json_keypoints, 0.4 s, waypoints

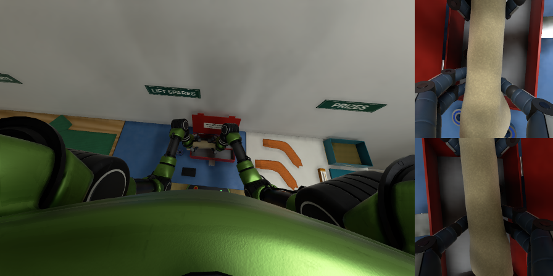R 418 -1 117, 23 37 -90, 97 0 24, 37, tips 0 -26 145, 12 29 147, -12 27 147. L 417 109 118, 22 -38 -90, -97 1 -24, 36, tips 0 26 145, 12 -29 147, -12 -25 146. Base. Camera 92 6 1014, 38 4 -92, 10 -100 0
{"right": {"points": [390.4, -45.7, 224.6, 390.1, -1.1, 109.6, 445.3, -1.3, 123.5], "thumb": [0.0, -25.9, 144.9], "index": [11.5, 29.1, 147.1], "middle": [-11.5, 27.2, 146.6]}, "left": {"points": [390.2, 154.2, 225.4, 390.0, 109.2, 110.7, 444.2, 108.9, 124.4], "thumb": [0.0, 26.3, 144.8], "index": [11.5, -28.7, 146.7], "middle": [-11.5, -24.6, 146.1]}, "base": [0.0, 0.0, 0.000]}

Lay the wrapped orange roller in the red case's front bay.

{"right": {"points": [389.7, -45.7, 225.3, 396.5, -1.1, 112.1, 437.8, -1.2, 122.5], "thumb": [0.0, -8.6, 139.2], "index": [11.5, 13.6, 143.3], "middle": [-11.5, 13.4, 142.7]}, "left": {"points": [389.4, 154.3, 226.1, 396.3, 109.3, 113.1, 436.1, 108.9, 123.2], "thumb": [0.0, 10.8, 140.0], "index": [11.5, -13.6, 142.8], "middle": [-11.5, -14.1, 143.3]}, "base": [-0.7, -13.7, -0.001]}
